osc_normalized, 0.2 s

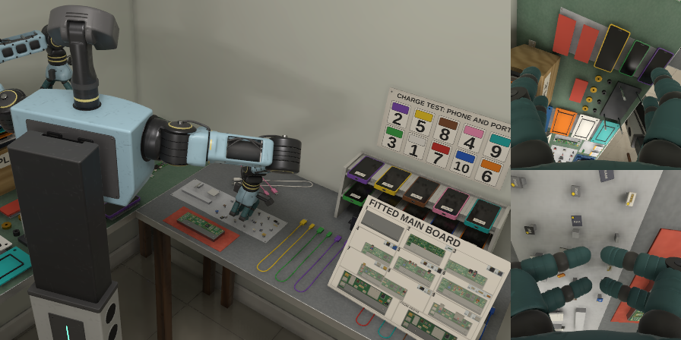R 392 -341 872, 2 14 -99, -98 21 1, 8, tips 19 -12 109, 19 12 110, -19 12 109, -19 -12 109. L 419 319 1177, 0 0 -100, 0 -100 0, 112, tips 19 66 131, 19 -66 131, -19 -66 131, -19 66 131. Base. Camera -1015 -670 1982, 83 18 -53, 25 -96 7

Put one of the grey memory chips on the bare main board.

[0.038, -0.067, -0.015, -0.002, 0.000, 0.022, 0.86, 0.000, 0.000, 0.000, 0.000, 0.000, 0.000, 0.000, 0.000, 0.000, 0.000, 0.000, 0.000, 0.000, 0.000, 0.000, 0.000, 0.000, 0.000, -1.00, 0.000, 0.000, 0.000, 0.000, 0.000, 0.000, 0.000, 0.000, 0.000, 0.000, 0.000, 0.000, 0.000, 0.000, 0.000]
